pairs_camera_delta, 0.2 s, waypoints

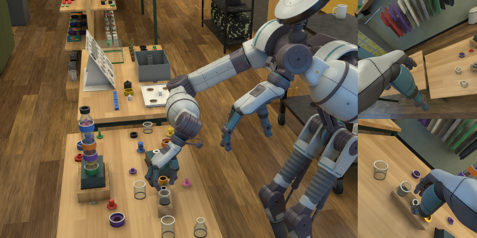R -58 252 1762, 1 89 46, -90 20 -38, 40, tips 22 27 153, 33 87 155, 10 89 154. L 194 51 1266, 0 89 45, 90 -20 39, 119, tips 22 14 152, 30 -130 154, 6 -130 154. Base. Camera 1123, -1 -89 -45

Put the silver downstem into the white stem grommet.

R: position x=+0 y=+7 z=+9 grip=-8 thumb thumb_x=+0 thumb_y=+4 thumb_z=+0 index index_x=+0 index_y=-6 index_z=+0 middle middle_x=+0 middle_y=-5 middle_z=+0 | L: position x=+0 y=+0 z=+0 | base forward=+0 left=+0 turn_left=+0.0
